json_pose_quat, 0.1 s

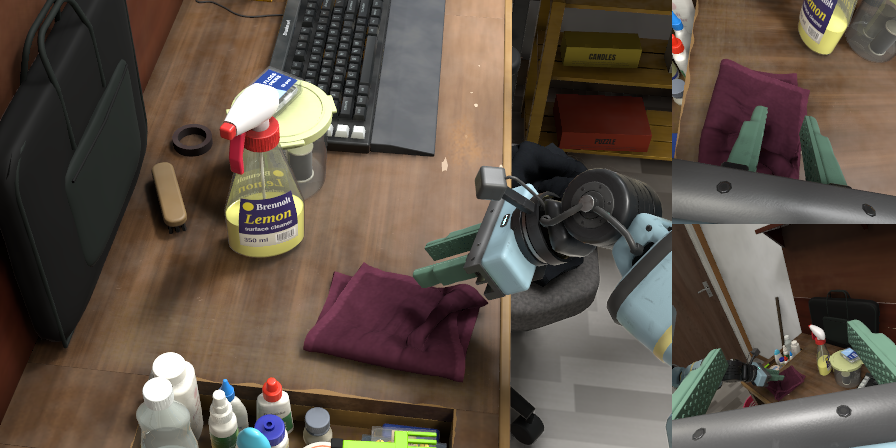R 408 -59 506, 16 98 -7, 99 -16 -2, 110. L 355 391 91, 71 28 -64, 36 -93 -1, 32. Camera -31 969 852, 47 -52 -71, -74 -67 0
{"right": {"position": [0.408, -0.059, 0.506], "rotation": [0.448, -0.563, -0.468, -0.513], "gripper": 0.110}, "left": {"position": [0.355, 0.391, 0.091], "rotation": [0.083, -0.892, -0.162, -0.415], "gripper": 0.032}}

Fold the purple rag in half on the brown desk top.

{"right": {"position": [0.409, -0.059, 0.506]}, "left": {"position": [0.386, 0.391, 0.080]}}
